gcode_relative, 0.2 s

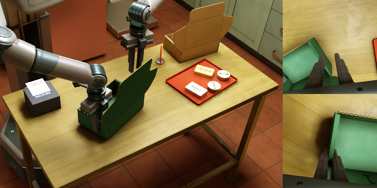R 651 -163 41, 0 0 -100, -17 98 0, 9. L 575 112 153, 3 -6 -100, 20 98 -5, 27. Base. Camera 1473 -833 1148, -50 56 -66, 71 70 6

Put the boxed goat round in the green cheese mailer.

T1 G91 G1 X-3.0 Y4.5 Z4.9 A-0.2 B0.0 C-1.5 S4.5
T2 G91 G1 X-4.4 Y29.0 Z6.3 A-0.9 B-0.8 C-10.8 S34.1
